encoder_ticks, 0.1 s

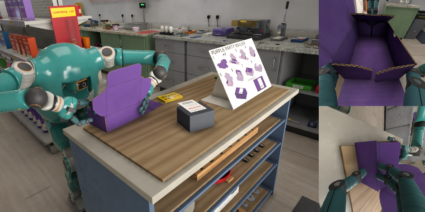R joints 89 76 -48 101 130 -62 -57, 523 -110 82, -4 80 -59, -4 59 80, 21, tips 0 -20 146, 12 21 147, -12 15 145. L joints 80 79 -48 108 131 -48 32, 508 98 47, 3 -85 -52, -100 -4 0, 126, tips 0 81 142, 12 -80 143, -12 -78 145. Torso joints 316. Base. Camera 1403 -488 513, -70 59 -41, 67 74 -5
3061,2917,1505,3196,3530,1341,1399,21,0,-20,146,12,21,147,-12,15,145,2963,2944,1502,3279,3539,1497,2409,126,0,81,142,12,-80,143,-12,-78,145,316,0,0,2048

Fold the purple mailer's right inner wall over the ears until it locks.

3149,2893,1446,3209,3428,1296,1516,18,0,-20,146,12,8,143,-12,23,148,2963,2942,1503,3275,3540,1495,2407,111,0,60,149,12,-61,149,-12,-61,150,315,0,0,2048
